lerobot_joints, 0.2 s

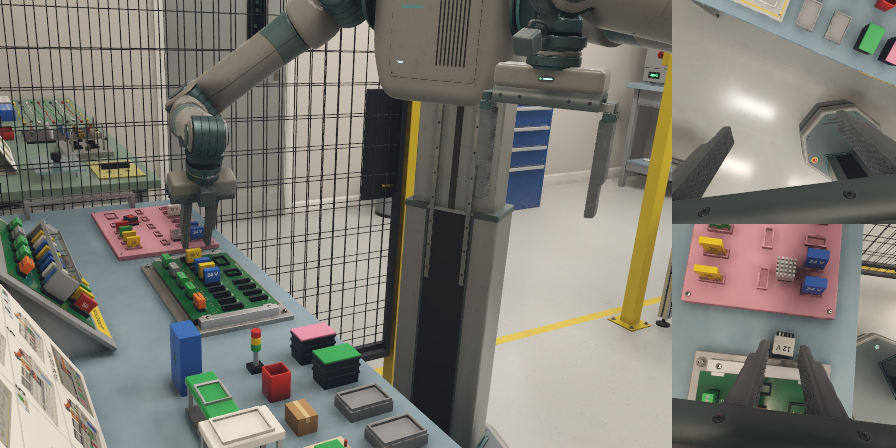R joints 27 49 -50 116 49 -115 173, 404 -381 49, -21 -32 -92, -85 53 1, 36. L joints 77 58 -71 114 -93 100 -125, 542 334 298, 0 0 -100, 0 -100 0, 128. Torso joints 886. Base. Camera 1381 531 514, -82 -48 -30, -52 86 4
{"right_j1.pos": 26.7, "right_j2.pos": 48.9, "right_j3.pos": -49.7, "right_j4.pos": 115.9, "right_j5.pos": 48.6, "right_j6.pos": -115.3, "right_j7.pos": 172.5, "right_grip.pos": 28, "left_j1.pos": 76.5, "left_j2.pos": 57.9, "left_j3.pos": -70.7, "left_j4.pos": 114.0, "left_j5.pos": -93.4, "left_j6.pos": 99.9, "left_j7.pos": -125.4, "left_grip.pos": 100, "t1.pos": 885.7, "forward.pos": 0.0, "left.pos": 0.0, "turn_left.pos": 0.0}

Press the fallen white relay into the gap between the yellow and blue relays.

{"right_j1.pos": 26.6, "right_j2.pos": 48.9, "right_j3.pos": -49.8, "right_j4.pos": 115.9, "right_j5.pos": 48.5, "right_j6.pos": -115.2, "right_j7.pos": 172.5, "right_grip.pos": 28, "left_j1.pos": 76.5, "left_j2.pos": 57.9, "left_j3.pos": -70.7, "left_j4.pos": 114.0, "left_j5.pos": -93.4, "left_j6.pos": 99.9, "left_j7.pos": -125.4, "left_grip.pos": 100, "t1.pos": 885.7, "forward.pos": 0.0, "left.pos": -0.2, "turn_left.pos": 0.0}
